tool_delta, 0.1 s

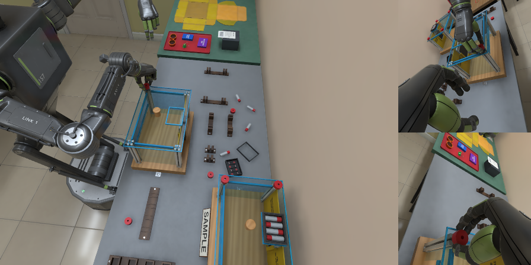R -214 670 691, 3 100 -1, 40 0 92, 20, tips 15 26 125, 24 60 125, 7 60 126, -10 43 56, -22 42 51. L -221 579 930, 3 100 -8, -33 9 94, 44, tips 16 -18 124, 24 -76 125, 7 -76 125, -10 -40 66, -21 -39 60. Base. Camera 892, 2 83 55, 100 -3 0

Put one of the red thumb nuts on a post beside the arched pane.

R500500504500500500485t500517496i498493498m498489494r500500500l501499501 L500500500500500500499t500500500i500500500m500499500r500500500l500500500 B500500500
